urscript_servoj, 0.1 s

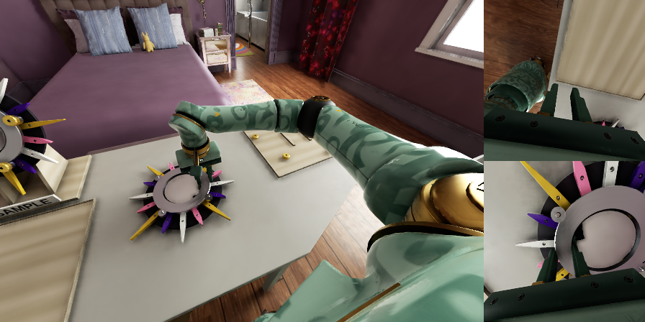R joints 92 35 -82 99 -138 111 40, 549 -156 39, 0 0 -100, 24 97 0, 26. L joints 99 67 -67 132 145 -130 7, 415 277 163, -1 0 -100, 96 -27 -1, 24. Torso joints 171. Base. Head -37 46. Camera 211 -48 467, 55 -42 -72, -60 -80 0
servoj([1.6127, 0.6161, -1.4297, 1.7193, -2.4095, 1.9370, 0.7004]) # right
rq_move(195) # right
servoj([1.7219, 1.1645, -1.1767, 2.2979, 2.5372, -2.2752, 0.1231]) # left
rq_move(199) # left
set_torso([0.171])
set_base([0.000, 0.000, 0.0000])
set_head([-0.6450, 0.8045])

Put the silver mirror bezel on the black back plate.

servoj([1.6151, 0.6104, -1.4379, 1.7121, -2.4090, 1.9404, 0.6901]) # right
rq_move(172) # right
servoj([1.7214, 1.1642, -1.1766, 2.2965, 2.5369, -2.2754, 0.1222]) # left
set_base([0.000, 0.000, -0.0001])
